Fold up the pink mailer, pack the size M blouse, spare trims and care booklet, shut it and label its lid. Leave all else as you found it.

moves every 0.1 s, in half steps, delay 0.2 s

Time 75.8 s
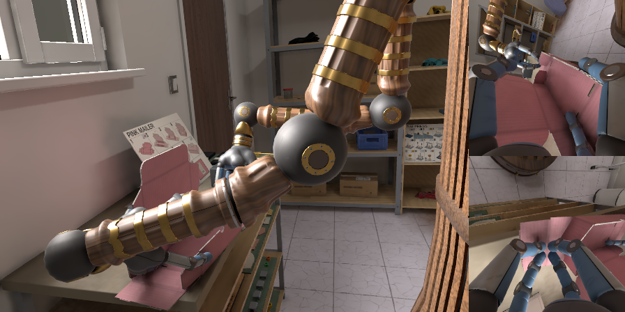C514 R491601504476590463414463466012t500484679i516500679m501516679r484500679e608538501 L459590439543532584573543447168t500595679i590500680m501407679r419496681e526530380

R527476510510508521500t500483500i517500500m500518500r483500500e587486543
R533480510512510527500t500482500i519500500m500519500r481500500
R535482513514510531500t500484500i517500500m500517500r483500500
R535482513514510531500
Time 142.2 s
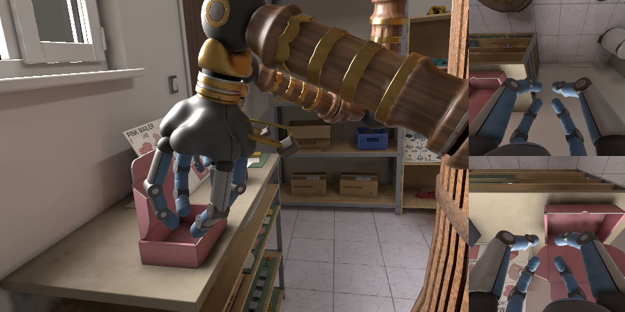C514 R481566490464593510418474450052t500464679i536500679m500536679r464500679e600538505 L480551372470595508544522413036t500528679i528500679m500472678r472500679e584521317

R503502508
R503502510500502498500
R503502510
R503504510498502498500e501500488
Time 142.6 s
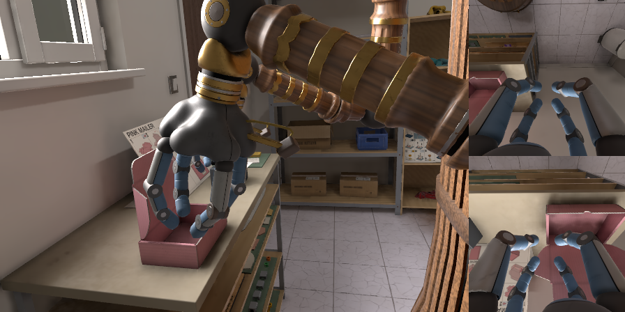C514 R481567492465593511417474451052t500464679i536500679m500536679r464500679e601538506 L480551372470595508544522413036t500528679i528500679m500472678r472500679e584521317

R505504514e503502488
R505504516498502498500e501502490
R505504514e499502490
R503504516500502498500e499500490
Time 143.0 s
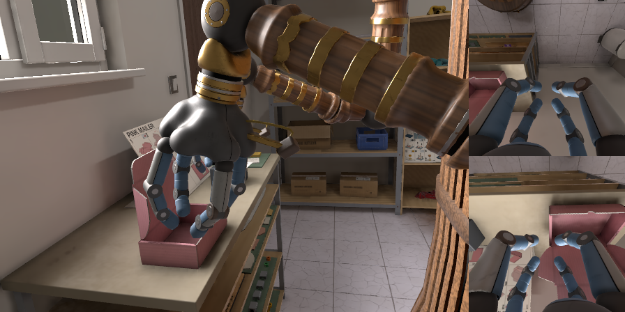C514 R481568494467594510416475452052t500464679i536500679m500536679r464500679e601538504 L480551372470595508544522413036t500528679i528500679m500472678r472500679e584521317

R503506518500504498500e499500490
R505506518498504498500e499500490
R505506520498504498500e499502490
R504506522498504498500e499500490
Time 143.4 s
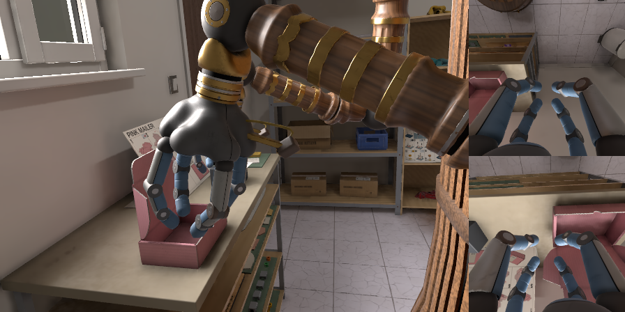C514 R482569498468594510414476454052t500464679i536500679m500536679r464500679e601538502 L480551372470595508544522413036t500528679i528500679m500472678r472500679e584521317

R504506522e499500490
R504504524498504498500
R504504524498504496500
R504506526498504496500
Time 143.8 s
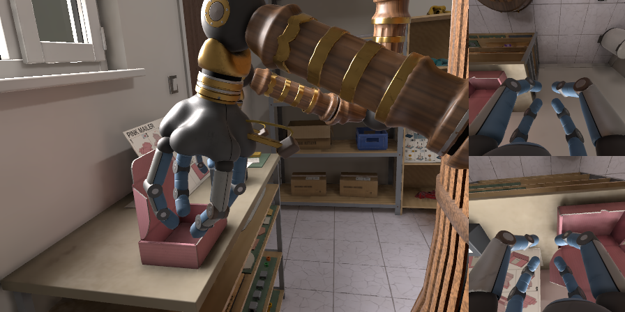C514 R482571502470595510413477457052t500464679i536500679m500536679r464500679e601539500 L480551372470595508544522413036t500528679i528500679m500472678r472500679e584521316

R504506526498504498500e497500488
R504504528498504498500e497500486
R504504530498504498500e495500488
R504504530498504498500e495502490
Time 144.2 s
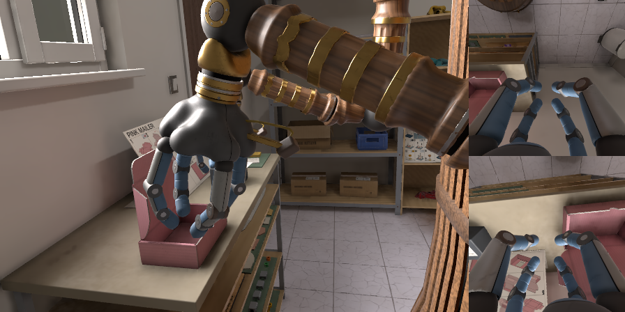C514 R483572508473596509411479460052t500464679i536500679m500536679r464500679e600539498 L480551372470595508544522413036t500528679i528500679m500472678r472500679e584521316

R504504532498504498500e493502489
R504504532498506498500e491500489
R503504534e491500491
R503502536498504500500
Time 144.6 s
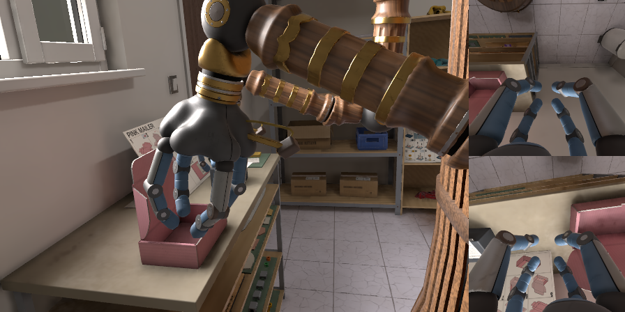C514 R483573515475596508409479463052t500464679i536500679m500536679r464500679e599539496 L480551372470595508544522413036t500528679i528500679m500472678r472500679e584521316

R503502536498506498500
R505502536498506498500
R505502538498506500500
R505500540498504500500
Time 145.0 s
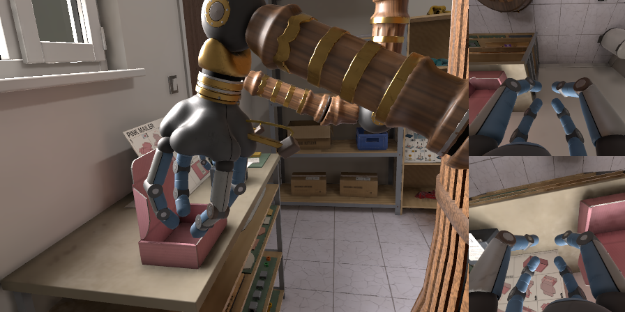C514 R484574522476597508408480467052t500464679i536500679m500536679r464500679e597539495 L480551372470595508544522413036t500528679i528500679m500472678r472500679e584521316

R505498542498504500500
R505498544498506500500
R507500545498506498500
R509500547500504498500
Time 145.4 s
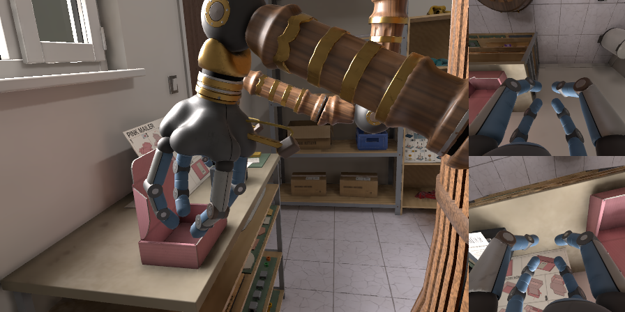C514 R484574532477597507407480471052t500464679i536500679m500536679r464500679e594539494 L480551372470595508544522413036t500528679i528500679m500472678r472500679e584521316

R508498549500504500500e488498505
R507496547500506500500
R512496559498508500500
R513496567
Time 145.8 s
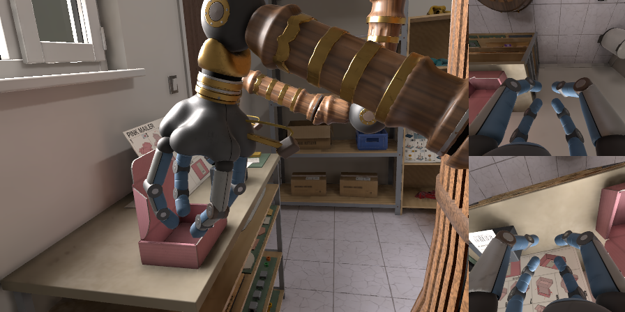C514 R485574540478597507406480474052t500464679i536500679m500536679r464500679e591538494 L480551372470595508544522413036t500528679i528500679m500472678r472500679e584521316

R514496561498506500500
R512496553500506502500e487498513
R514496553e491498517
R518494557500504500500e489498517
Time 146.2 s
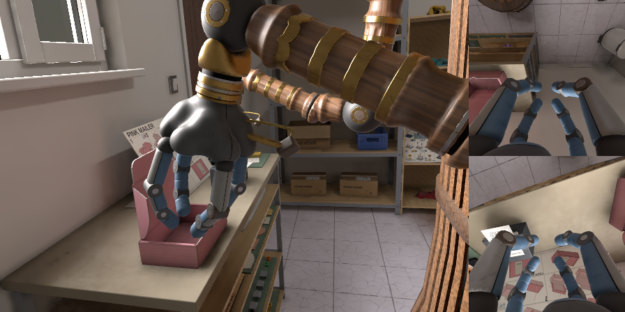C514 R488574552478597506404480478052t500464679i536500679m500536679r464500679e587538496 L480551372470595508544522413036t500528679i528500679m500472678r472500679e584521316

R518494555500506500500e487496515
R518494555500506500500e489496515
R522494556500506500500e489496517
R524494556502504500500e491498517
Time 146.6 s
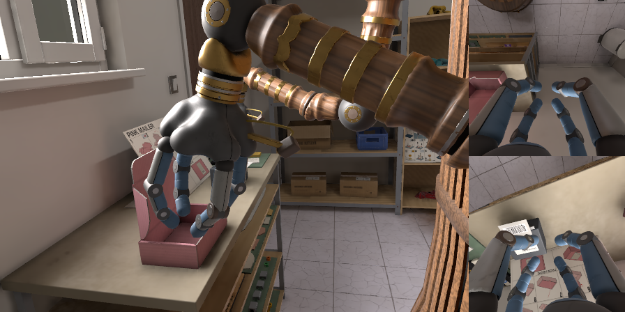C514 R491573565478597507404480482052t500464679i536500679m500536679r464500679e585537500 L480551372470595508544522413036t500528679i528500679m500472678r472500679e584521316

R524492554502504500500e491498517
R526492554502506500500e491496519
R528492554e493496520
R528494554500504500500e494496522
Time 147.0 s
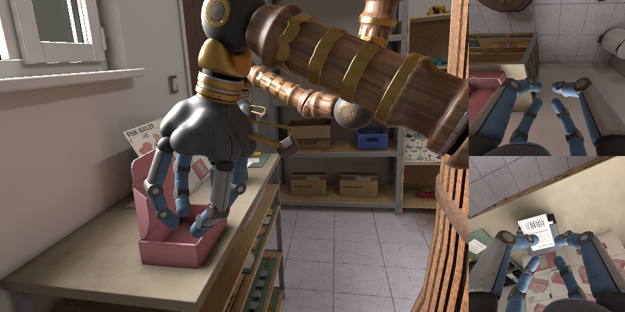C514 R496571577479597508403480485052t500464679i536500679m500536679r464500679e583537504 L480551372470595508544522413036t500528679i528500679m500472678r472500679e584521316

R530494552500506500500e494496522
R532492553502506500500e497496520
R532492551502504500500e499496520
R535492549502504498500e500496522
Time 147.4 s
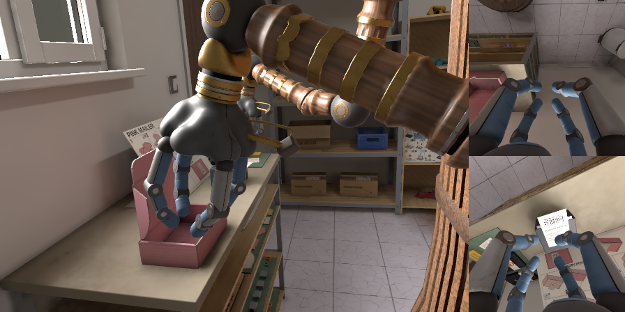C514 R503570589479597509403480488052t500464679i536500679m500536679r464500679e583536508 L480551372470595508544522413036t500528679i528500679m500472678r472500679e584521316

R535494547502504498500e500496522
R535494547502504500500e501496520
R535494545502504500500e503496520
R537492543502504498500e503496520
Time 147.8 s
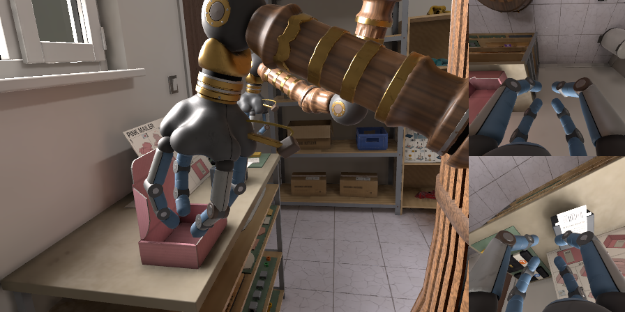C514 R510569599480597511402481491052t500464679i536500679m500536679r464500679e583535513 L480551372470595508544522413036t500528679i528500679m500472678r472500679e585521316

R539492541500504498500e503496520
R537494539500504498500e505496520
R535494537502504498500e507496519
R538494535e507498517
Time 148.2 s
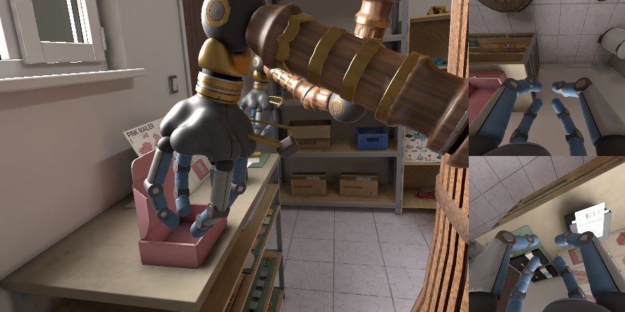C514 R518568608481598512402482494052t500464679i536500679m500536679r464500679e584534518 L480551372470595508544522413036t500528679i528500679m500472678r472500679e585521316

R536494533502504500500e507498517
R536494531e507496515
R534494527500502498500e505496514
R534496525500502498500e505498514
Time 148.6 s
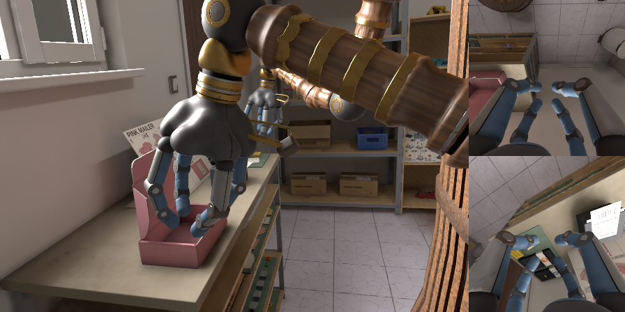C514 R526567616482598513402482496052t500464679i536500679m500536679r464500679e586533521 L480550372470595508544522413036t500528679i528500679m500472678r472500679e584521316

R532496524502504498500e507498515
R528494524e507496513
R529494520e505496512
R527496518500502498500e505498510
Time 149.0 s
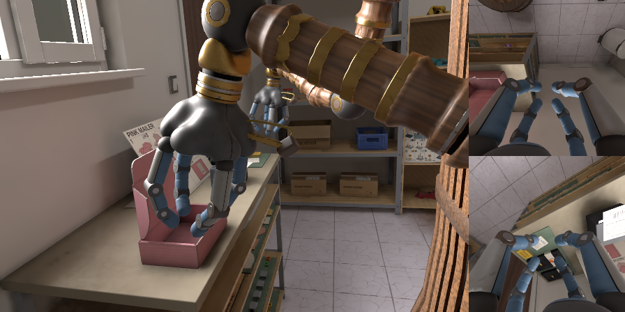C514 R532566621484598514401484498052t500464679i536500679m500536679r464500679e587533524 L480550373470595508544522413036t500528679i528500679m500472678r472500679e584521316

R525496516e505498510
R523496514500502500500e505498508
R521498512500502500500e506498506
R519498509502502498500e506498506
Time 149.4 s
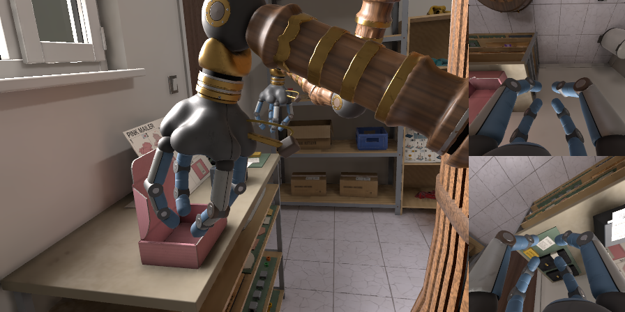C514 R538565625484598514401484499052t500464679i536500679m500536679r464500679e589532526 L480550372470595508544522413036t500528679i528500679m500472678r472500679e584521316

R515496509
R514496507
R510496505
R508498503500502500500
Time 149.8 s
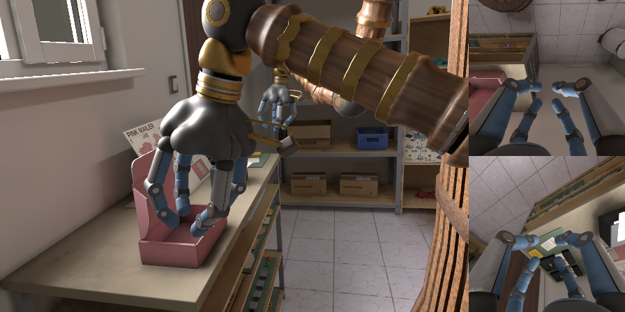C514 R541565627485598515401485500052t500464679i536500679m500536679r464500679e590532527 L480550372470595508544522413036t500528679i528500679m500472678r472500679e584521316

R506498502
R504498500
hold
hold
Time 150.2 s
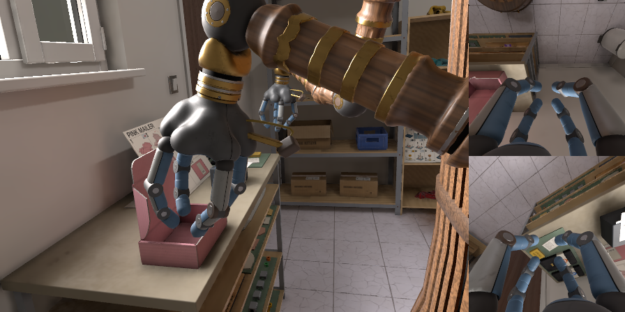C514 R542565628486598515401485500052t500464679i536500679m500536679r464500679e590532527 L480550372470595508544522413036t500528679i528500679m500472678r472500679e584521316

hold
hold
R502496498
R502496496
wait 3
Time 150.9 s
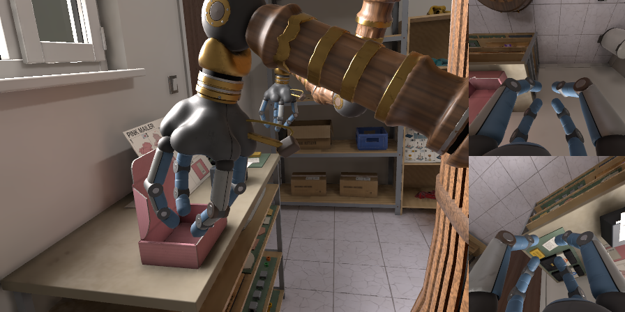C514 R542565628486598515401485500052t500464679i536500679m500536679r464500679e590532527 L480550372470595508544522413036t500528679i528500679m500472678r472500679e584521316

B500497502
B499491506
B498483512
B498475519
B498467525
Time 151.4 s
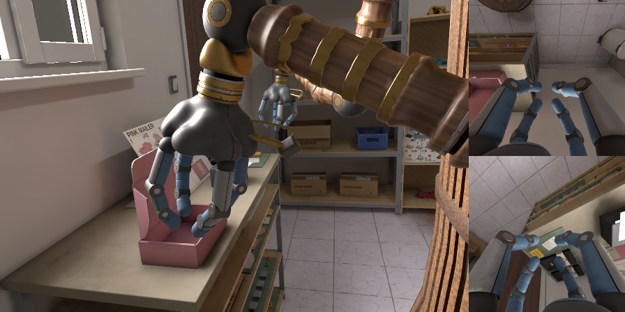C514 R540564629486598515401485499052t500464679i536500679m500536679r464500679e589532530 L481551373470595508545522414036t500528679i528500679m500472678r472500679e588521320

B497460530
B496453534
R502500502 B496448539
B496444542
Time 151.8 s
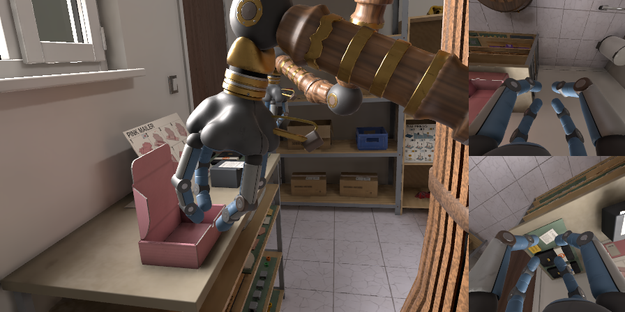C514 R530565638484598514401485491052t500464679i536500679m500536679r464500679e586532544 L491551378469595506552522417036t500528679i528500679m500472678r472500679e603521334

B496441545
B496438547
B497437548
B497437547
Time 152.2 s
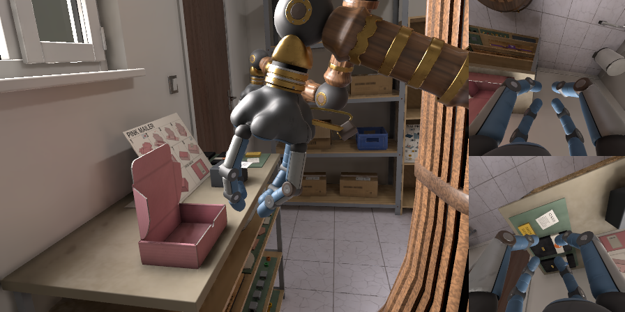C514 R512565650483598511403485478052t500464679i536500679m500536679r464500679e579532565 L508551387469595501562522425036t500528679i528500679m500472678r472500679e625521359

B496438546
B496441545
B496444543
B497448539
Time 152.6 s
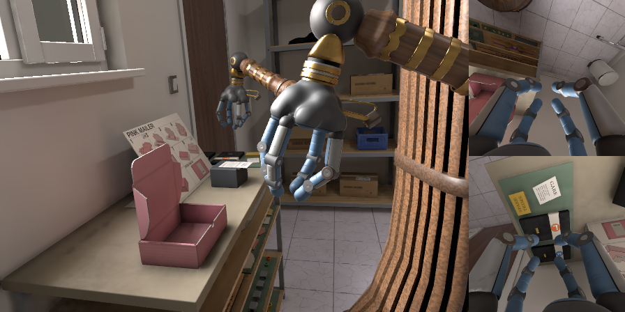C514 R489565660481598509408485465052t500464679i536500679m500536679r464500679e568532586 L523550400469595497573522435036t500528679i528500679m500472678r472500679e642521389

B497454535
B497460530
B497467525
B498474520
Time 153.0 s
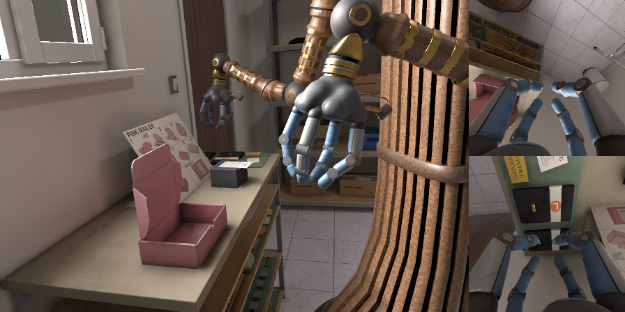C514 R470565666480598506412485454052t500464679i536500679m500536679r464500679e558532600 L534550411469595493580522443036t500528679i528500679m500472678r472500679e654521412

B498482514
B499491507
hold
hold
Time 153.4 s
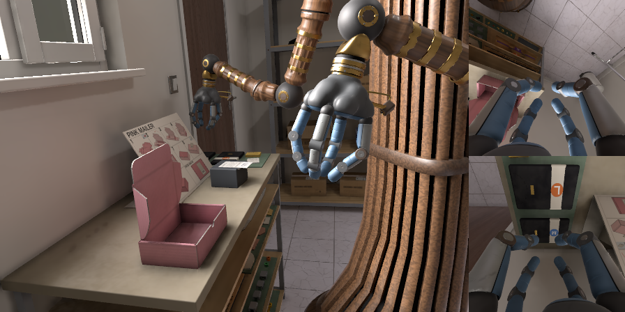C514 R461565668480598505415485450052t500464679i536500679m500536679r464500679e554532606 L539550417470595491583522448036t500528679i528500679m500472678r472500679e657521422

R496506500500500498500t500498500i503500500m500503500r497500500
R490516505498500496500t500492500i508500500m500508500r492500500
R485520509498500494500t500487500i513500500m500513500r487500500
R485522509498500494500t500484500i517500500m500517500r483500500
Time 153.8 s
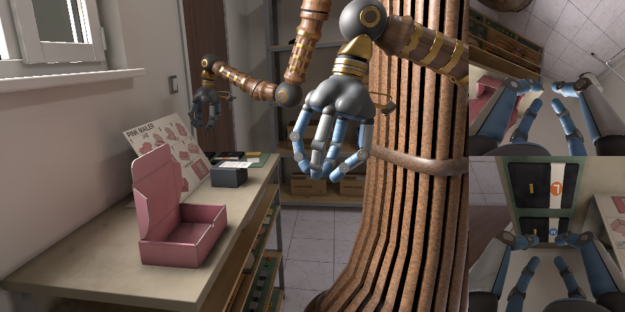C514 R461566668481598505415486450054t500463679i537500679m500537679r463500679e552531606 L539551416470595492583522448036t500528679i528500679m500472678r472500679e657521422

R487520507498500494500t500483499i519500500m500519500r482500500
R488518505498502496500t500482499i519500500m500519500r481500500
R488518503498502496500t500482500i519500500m500519500r481500500
R490518503500500494500t500482500i519500500m500519500r481500500
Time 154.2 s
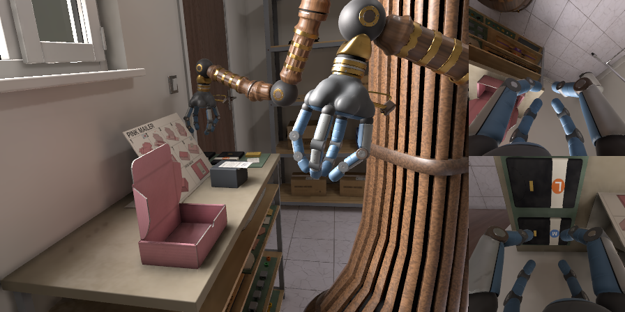C514 R457571670486599504414490450093t500443679i556500679m500556679r444500679e548529609 L539550417470595491583522448036t500528679i528500679m500472678r472500679e657521422

R488516505500500494500t500482500i519500500m500519500r481500500
R487518507498500496500t500482500i519500500m500519500r481500500
R487520507498500496500t500482500i519500500m500519500r481500500
R488518505498500494500t500482500i518500500m500518500r481500500
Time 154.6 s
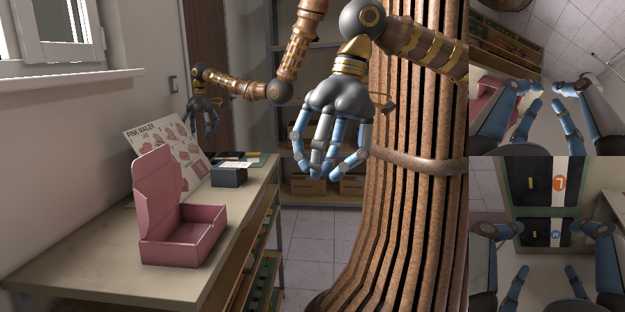C514 R454576671491600503413493451138t500421679i579500679m500579679r422500679e544527612 L539550417470595492583522448036t500528679i528500679m500472678r472500679e657521422

R488518505498500494500t500485500i517500499m500517499r482500499
R488518505500502496500t500489500
R488520505500502496500t500493500
R488518505498500496500r498500500
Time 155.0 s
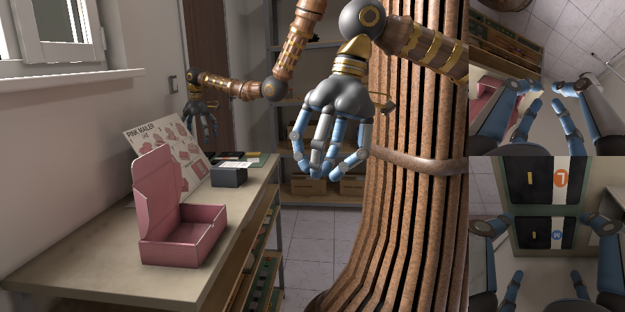C514 R451580672495600501413496451182t500399679i601500679m500601679r399500679e540525614 L539550417470595492583522448036t500528679i528500679m500472678r472500679e657521422

R486516505498500494500t500499500i501500500m500501500
R488518503498500494500t500501500
R494510502
R500502500
